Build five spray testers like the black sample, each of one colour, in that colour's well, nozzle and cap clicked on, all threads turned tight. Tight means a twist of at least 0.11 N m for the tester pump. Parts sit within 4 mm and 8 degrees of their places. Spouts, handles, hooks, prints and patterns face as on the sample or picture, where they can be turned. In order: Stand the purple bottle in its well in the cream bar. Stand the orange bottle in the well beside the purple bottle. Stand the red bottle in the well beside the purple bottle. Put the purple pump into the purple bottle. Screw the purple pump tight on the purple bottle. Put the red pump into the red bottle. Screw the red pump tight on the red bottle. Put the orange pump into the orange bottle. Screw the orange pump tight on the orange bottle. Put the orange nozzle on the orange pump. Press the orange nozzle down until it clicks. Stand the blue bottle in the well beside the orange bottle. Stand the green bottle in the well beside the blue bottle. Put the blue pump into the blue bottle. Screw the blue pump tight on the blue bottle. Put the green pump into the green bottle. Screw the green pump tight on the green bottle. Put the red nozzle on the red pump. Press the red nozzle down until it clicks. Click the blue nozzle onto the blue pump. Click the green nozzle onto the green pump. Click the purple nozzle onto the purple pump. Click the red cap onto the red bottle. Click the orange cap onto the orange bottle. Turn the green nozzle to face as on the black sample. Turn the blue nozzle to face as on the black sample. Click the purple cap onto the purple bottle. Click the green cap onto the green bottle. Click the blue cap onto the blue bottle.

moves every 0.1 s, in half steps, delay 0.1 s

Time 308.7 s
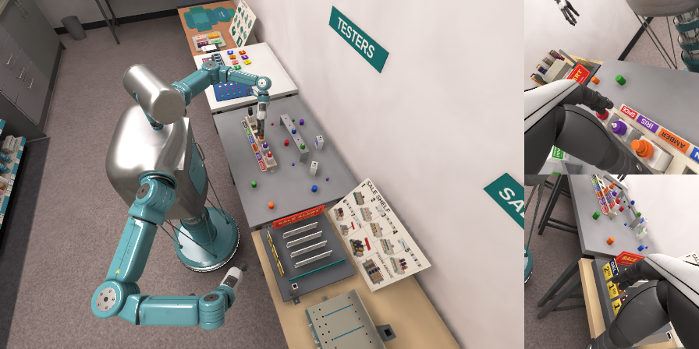C556 R473731292500600500543500590096t515488623i521606624m504606625e396688275 L496735491500600500503500600096t521509624i524397625m506393625e433683535

B507494495
B518486487
B530476478
B538469473
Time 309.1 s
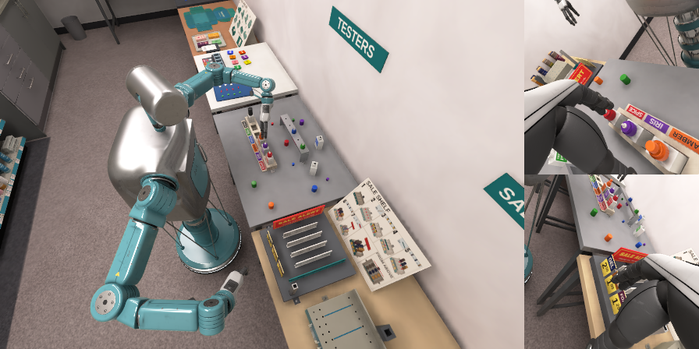C556 R475730287500600500545500589096t515488623i521606624m504606625e397688272 L503735485500600500505500600096t515512623i524397625m506394625e439683532

B541467471
B537470473
B529476479
B517486487
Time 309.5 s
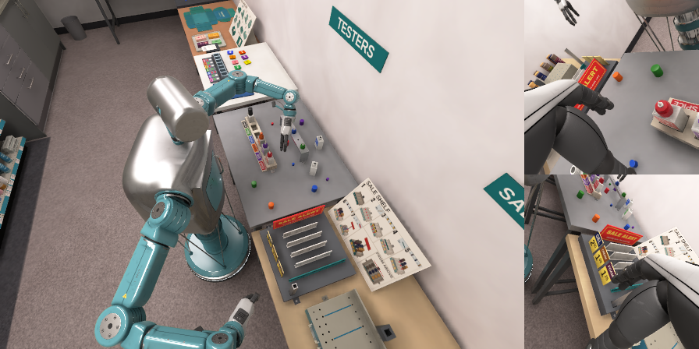C556 R483731267500600500553500585096t515488623i521606624m504606625e404688260 L528736462499600500514500599096t515512623i524397625m506394625e468683515

hold
hold
hold
hold
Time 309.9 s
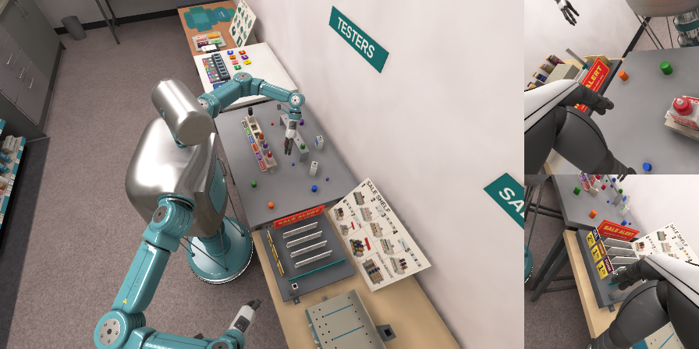C556 R483731264500600500554500584096t515488623i521606624m504606625e405688257 L531735459500600500515500599096t515512623i524397625m506394625e475683510

hold
hold
hold
hold
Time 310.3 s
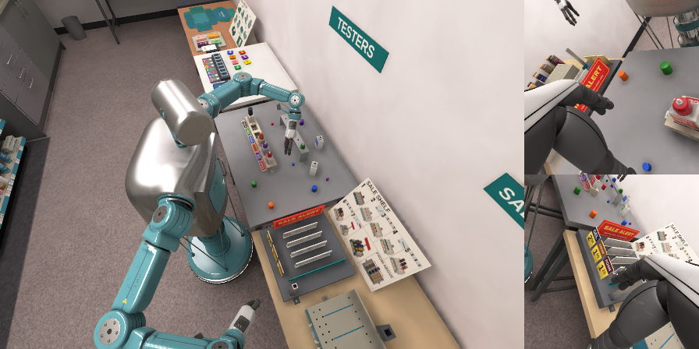C556 R483731264500600500554500584096t515488623i521606624m504606625e405688257 L531735458500600500515500599096t515512623i524397625m506394625e475683510

hold
hold
hold
hold
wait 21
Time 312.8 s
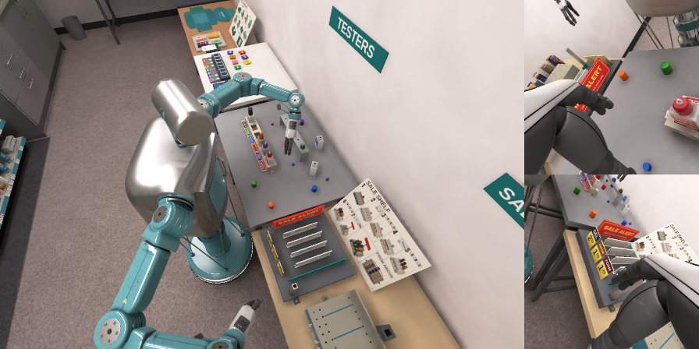C556 R483731264500600500554500584096t515488623i521606624m504606625e405688257 L532735458500600500515500599096t515512623i524396625m506394625e475683510

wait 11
L502500501500498500500t500498501i500501500
L510494506500488500500t500487502i500506501m500506500
L522488514500476500500t500482502i500511500m500512500
L539490524500464500500m500512500
L553494533500452500500t500489500m500512500
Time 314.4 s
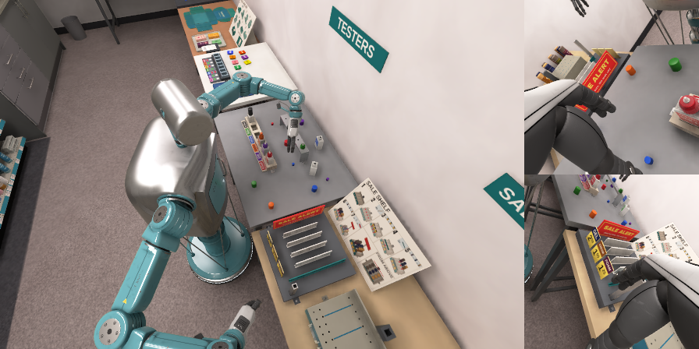C556 R483731264500600500554500584096t515488623i521606624m504606625e405688257 L535734460499600500503500600080t515499625i524406627m506402625e474683510

L561498538500444500500t500489500i500506499m500512500
L566500541501440498500t500489500i500511500m500512500
L566502541501438498500t500496500i500512500m500512500
L566502541501438498500t500497500i500510500m500505500
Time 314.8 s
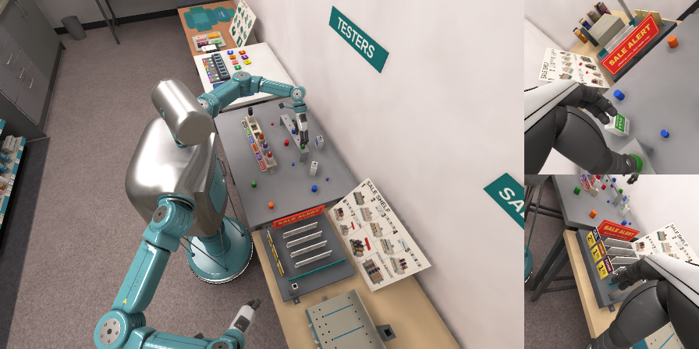C556 R483731264500600500554500584096t515488623i521606624m504606625e405688257 L546734467499600500468500595059t515488625i524413625m506415625e474682511

L568504543499438497500t500498500i500505500m500505500e509490496
L568506543501438498500i500503500e514492492
L568510543500438500500t500499500e520498487
L567514540500438500500t501495499i500504499m500504499
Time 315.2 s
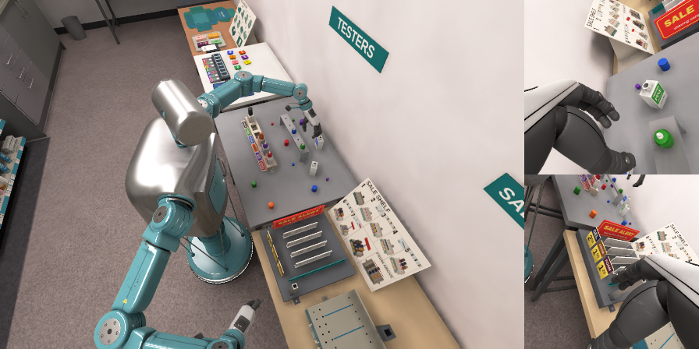C556 R483731264500600500554500584096t515488623i521606624m504606625e405688257 L562735478499600500425500566047t515484625i524423625m506423625e476681509

L564520540501438498500t500499500i500501500m500501500
L561526538501440498500i500499500
L552532530501446498500m500498500
L542536524503452499500i500499500
